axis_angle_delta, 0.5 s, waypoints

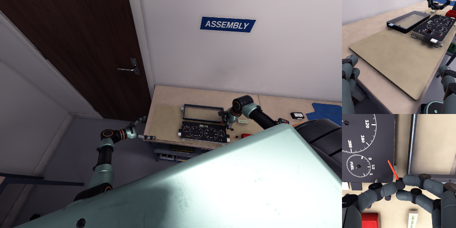R 347 -485 63, 4 -1 -100, 93 -36 4, 2, tips 0 -11 130, 12 13 132, -12 2 130. L 478 -6 78, 15 -89 -42, -99 -16 0, 126, tips 0 75 145, 12 -74 147, -12 -74 147. Base. Head -20 60. Camera 115 -25 828, 47 -17 -87, -34 -94 0

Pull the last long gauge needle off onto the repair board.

right position: -0.6 -8.5 -2.1; rotation: -0.03 -0.01 -1.00 5.7; gripper: 0.0; thumb: 0.0 0.3 -0.2; index: 0.0 -0.7 -0.3; middle: 0.0 0.0 0.0
left position: 0.0 0.0 0.0; thumb: 0.0 0.0 0.0
base: 0.0 0.0 0.0
head: 0.1 0.0
